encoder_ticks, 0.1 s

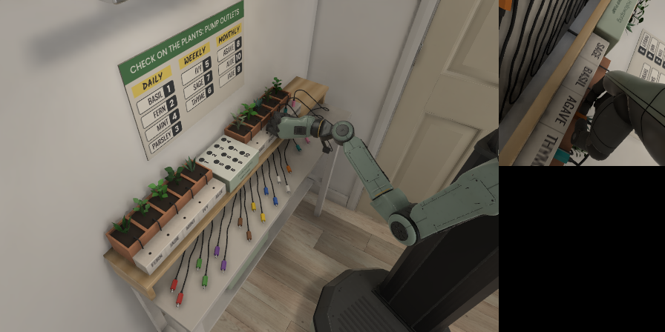R joints 97 11 99 58 -44 -136, 118 -686 156, -13 -98 -15, 99 -14 2, 2, tips 23 40 128, 26 68 131, 8 54 76, -13 52 67. Torso joints 579. Base. Camera 733 48 884, -39 -57 -72, -83 56 0
3151,2177,3175,2703,1542,496,2,23,40,128,26,68,131,8,54,76,-13,52,67,579,0,0,2048

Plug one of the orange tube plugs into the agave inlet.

3151,2173,3182,2700,1540,500,7,23,36,128,25,72,131,8,53,76,-13,52,67,580,0,0,2048
